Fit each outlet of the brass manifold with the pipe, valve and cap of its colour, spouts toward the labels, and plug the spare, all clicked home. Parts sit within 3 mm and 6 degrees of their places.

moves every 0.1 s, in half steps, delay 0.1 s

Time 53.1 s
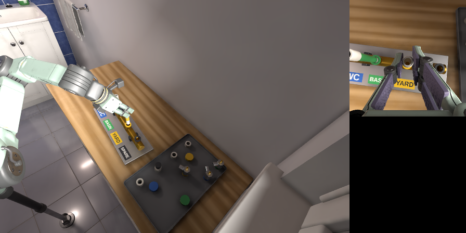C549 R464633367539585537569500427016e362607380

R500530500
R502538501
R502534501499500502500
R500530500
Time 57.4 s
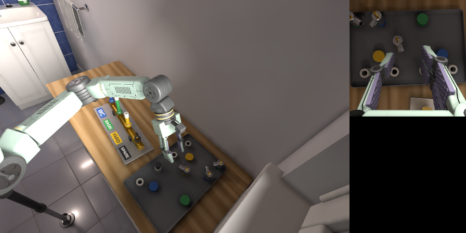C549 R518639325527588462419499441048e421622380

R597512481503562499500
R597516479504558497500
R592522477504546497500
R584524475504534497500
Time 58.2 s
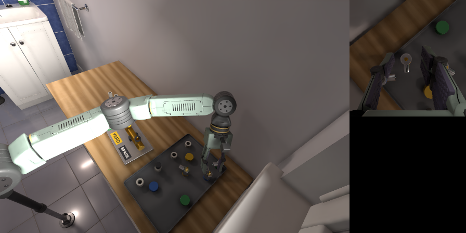C549 R551646316501589454400499497048e463615348

hold
hold
R499520497501494498500
R499540497501488498500
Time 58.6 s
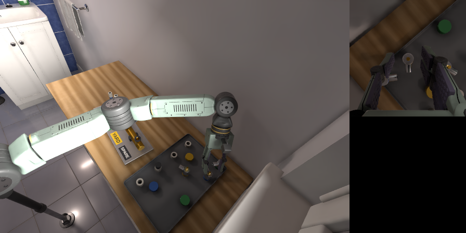C549 R552647316501589455400500497048e464615347

R500552500500490500500
R500552500
R501544498
R500530500
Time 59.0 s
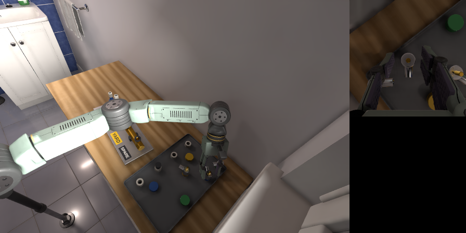C549 R552657316504590456400500491048e461621351

R500514500
R500504500
R500500500
R500500500500498500460
R500500500500498500460
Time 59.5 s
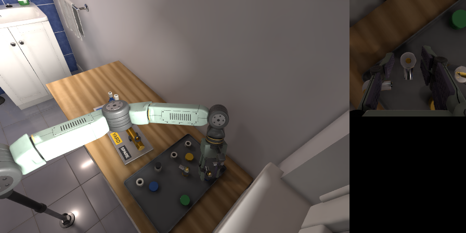C549 R552661316504590456400500491048e461624351

R500500500500500500460
R500500500500502500460
hold
hold
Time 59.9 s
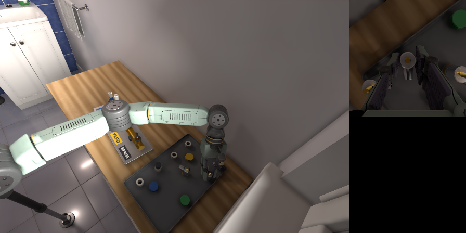C549 R552661316504590456400500491027e461624351

hold
hold
hold
hold
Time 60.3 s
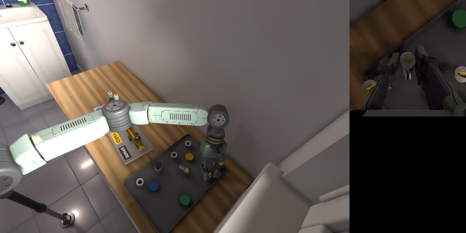C549 R552661316504590456400500491026e461624351

hold
hold
R500472500498498499500
R495446502498496499500
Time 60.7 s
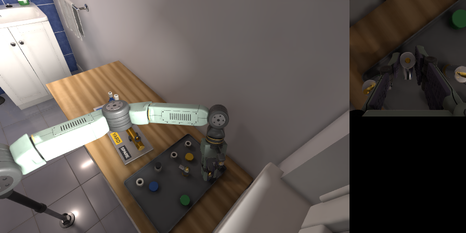C549 R552661316504590456400500491026e461624351

R472430511500486500500
R447430521500476500500
R425440530499466502500e427500575
R411448531499460502500e406506580
